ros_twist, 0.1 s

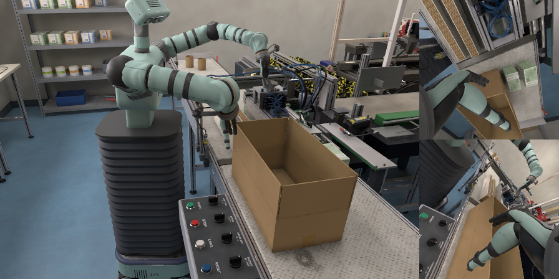R 362 -518 346, 14 -3 -99, 22 98 0, 81, tips 13 -10 103, 18 89 104, 3 90 105. L 602 -32 389, 52 -80 -30, 32 -14 94, 81, tips 13 10 103, 18 -89 104, 3 -90 105. Base. Camera 287 -1369 780, 1 89 -46, 100 -1 0

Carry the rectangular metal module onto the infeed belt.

right_twist: {linear: {x: 0.000, y: 0.000, z: 0.000}, angular: {x: 0.00, y: 0.00, z: 0.00}}
right_gripper: {position: 0.081}
right_thumb: {thumb_x: 0.000, thumb_y: 0.000, thumb_z: 0.000}
right_index: {index_x: 0.000, index_y: 0.000, index_z: 0.000}
right_middle: {middle_x: 0.000, middle_y: 0.000, middle_z: 0.000}
left_twist: {linear: {x: 0.014, y: 0.122, z: -0.035}, angular: {x: 0.65, y: -0.08, z: -0.16}}
left_gripper: {position: 0.081}
left_thumb: {thumb_x: 0.000, thumb_y: 0.000, thumb_z: 0.000}
left_index: {index_x: 0.000, index_y: 0.000, index_z: 0.000}
left_middle: {middle_x: 0.000, middle_y: 0.000, middle_z: 0.000}
cmd_vel: {linear: {x: 0.000, y: 0.000}, angular: {z: 0.00}}
